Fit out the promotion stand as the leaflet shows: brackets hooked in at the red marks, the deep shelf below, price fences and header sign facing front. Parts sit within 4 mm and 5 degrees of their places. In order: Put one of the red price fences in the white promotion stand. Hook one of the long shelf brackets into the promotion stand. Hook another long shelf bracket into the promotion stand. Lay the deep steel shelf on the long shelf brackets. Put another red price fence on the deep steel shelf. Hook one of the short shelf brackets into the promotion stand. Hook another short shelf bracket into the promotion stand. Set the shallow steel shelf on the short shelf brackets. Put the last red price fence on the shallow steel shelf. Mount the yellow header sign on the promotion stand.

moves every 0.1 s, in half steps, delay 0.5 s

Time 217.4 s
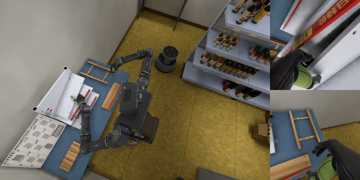C566 R466766412493592462462533587050t515514624i524579626m506579625r490540566l479539560e547723441 L380772350418490557487407466014t515468624i521437625m504440625r487441622l472436609e427768245

Lt504466484i499516492m501511495r501504498l501503499
Lt506458476i499522489m501513494r501506498
Lr501505498
Lt506460477
Lm500513494l501504499
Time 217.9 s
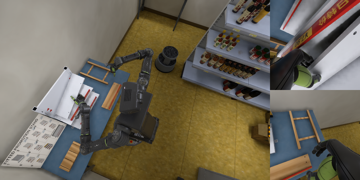C566 R466766412493592462462533587050t515514624i524579626m506579625r490540566l479539560e547723441 L379772350418490557487407466009t515466624i521442626m504442626r487441622l472443610e427768245

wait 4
L504496498
hold
hold
hold
L502490497
L502484497
L501482498t505461478
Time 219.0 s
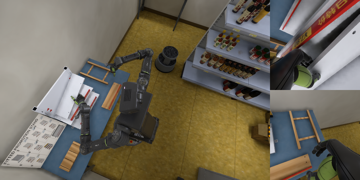C566 R465766412493592462462533587050t515514624i524579626m506579625r490540566l479539560e547723441 L379772350418490557488407467005t515464624i518443624m504443625r488442621l472444610e427768245

L499482497
L501482498
L502482497
hold
L499492497504498500500
hold
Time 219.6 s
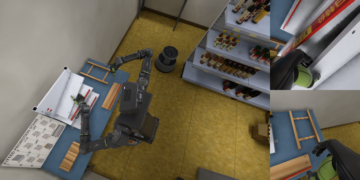C566 R466766412493592462462533587050t515514624i524579626m506579625r490540566l479539560e547723441 L379770350418491557487407467005t515463624i518443624m504443625r488443621l472445609e427767245

L501496498502500501500
hold
L503488499498500503500t504461478i502523489r500503499
L505480499494498506500
L506476501493498508500
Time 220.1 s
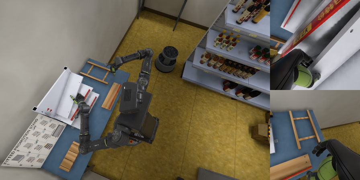C566 R466766412493592462462533587050t515514624i524579626m506579625r490540566l479539560e547723441 L379768350418490556488407465005t516463624i518443625m504443625r488444621l472446609e426766245

L506476501491500508500
L506476501491500508500t501463479
L506476501491498508500
L504476500492498509500i501526488m501513493r500501500
L504476500492498509500
L506478501491498508500
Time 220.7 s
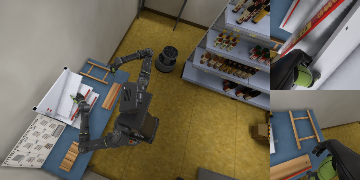C566 R465766412493592462462533587050t515514624i524579626m506579625r490540566l479539560e547723441 L380765350418489556491405469005t517462623i519441625m504443625r488445620l473447609e425765247

L506480501492498509500
L503486499
L501492498499500502500t499464479m500514493r500502499
hold
L502496497
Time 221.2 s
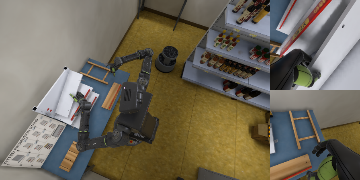C566 R465766412493592462462533587050t515514624i524579626m506579625r490540566l479539560e547723441 L381759351418488556499402478005t518462623i519441625m505443625r488445621l473447609e422761251

L502494497499500502500
L502492497496500502500
L502488497493500505500
L502484497490502506500t498464479
L502482497488502505500
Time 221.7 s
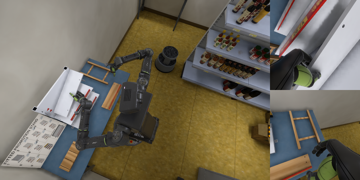C566 R465766412493592462462533587050t515514624i524579626m506579625r490540566l479539560e547723441 L381758352418488556502402482005t517462623i520441625m506443625r488445620l473447609e421760252

L502482497488500505500
L502484497488500505500
L500484496490502506500
L501484494490502506500t497464480m499515492
L501482494488500505500
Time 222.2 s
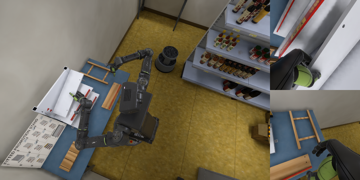C566 R465766412493592462462533587050t515514624i524579626m506579625r490540566l479539560e547723441 L382756352419489557504401487005t517462623i520441625m506443625r488445620l473447609e420758253

L502482497488500505500
L502482497488500505500i500526488m502512494r500501500
L502484497488502505500
L502484497490502506500e497492510
L502484497490500506500
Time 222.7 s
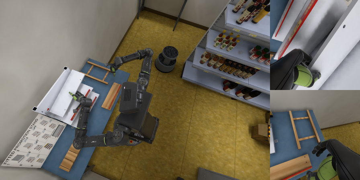C566 R465766412493592462462533587050t515514624i524579626m506579625r490540566l479539560e547723441 L382753351420493560508400499005t517462623i519440625m503443625r487445620l473447609e418753255

L502484497490500506500t498464480i498524489r501503499l500501500
L502484497490500506500
L502490497
Lt498463479i496521490m502513493
Li495519492l501501500
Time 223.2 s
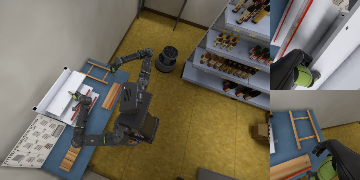C566 R465766412493592462462533587050t515514624i524579626m506579625r490540566l479539560e547723441 L382750351421496561512401509005t516462624i521441625m503443625r487444621l473447609e416750257

hold
hold
L500490496503500502500t501464480i499525488l501501499
L499486495506502501500i500527486m502514493
L500484493509502501500
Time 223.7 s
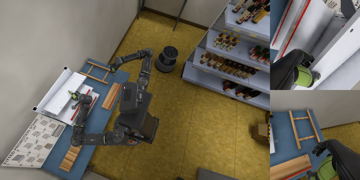C566 R466766412493592462462533587050t515514624i524579626m506579625r490540566l479539560e547723441 L382748351421498561515402516005t515463624i525442625m503443625r488444621l472447609e416748259

L500484493509500501500i499525488l499501500
L497486489506500501500t502463480i498522490
L496490484506500501500
L496492479i499523489l501501500
L494494478504500500500
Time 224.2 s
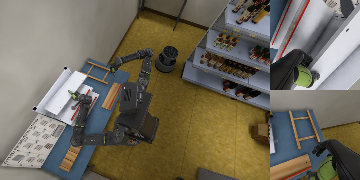C566 R465766412493592462462533587050t515514624i524579626m506579625r490540566l479539560e547723441 L381746350421496562515402513005t513463623i521441625m504443625r488444621l473447609e416748257

L492496474
L488498472
L484496475t505463480i500524489
hold
hold
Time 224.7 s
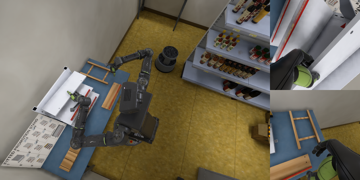C566 R466766412493592462462533587050t515514624i524579626m506579625r490540566l479539560e547723441 L381744348422493562515401508006t512463624i520442625m505443625r488444621l472447609e416748253

Lt510460477i501523490m500513494r500505498
L485496482
L491494483
L495494485500494500500
L498492487502494501500
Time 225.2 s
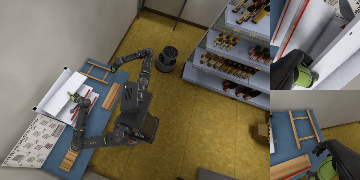C566 R466766412493592462462533587050t515514624i524579626m506579625r490540566l479539560e546723441 L381744347423493563514401507006t510463623i519442625m505443625r488444621l472446609e416748251

L502492489502494501500
L505492491500494500500
L507492495
L510494499500496500500
L512494500i501524489l499500500
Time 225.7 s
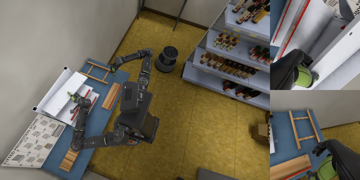C566 R466766412493592462462533587050t515514624i524579626m506579625r490540566l479539560e546723441 L382744346422493562514401507006t510463623i518442625m503442625r487444621l472446610e416748251

L512494500
hold
hold
Lt505461478i498525488
L500496496502498501500
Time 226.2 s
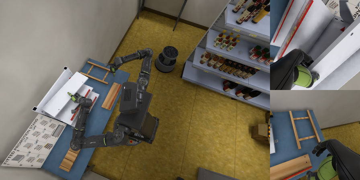C566 R465766412493592462462533587050t515514624i524579626m506579625r490540566l479539560e547723441 L384743345420494559514401508006t512463623i519441626m504442625r487445621l473447609e416748254

L497498494501496503500
L494502490501496503500
L493504489501496503500
L493502489501494503500
L491502492499494502500t504461478r501505498
